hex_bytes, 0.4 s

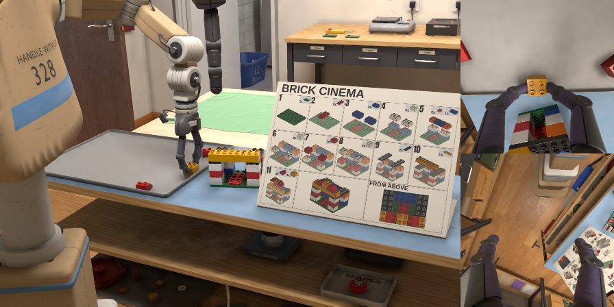R -33 184 825, 0 100 0, -6 0 100, 126, tips 0 -74 146, 0 74 147. L -133 563 1410, 0 100 0, 46 0 89, 28, tips 0 22 146, 0 -22 147. Base. Camera 594, -2 36 93, 100 5 0

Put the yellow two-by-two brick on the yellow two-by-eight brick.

8008008008008008000008008008008008008006EA7DD4978047F46EDEBC8006F07648009736FF800800800
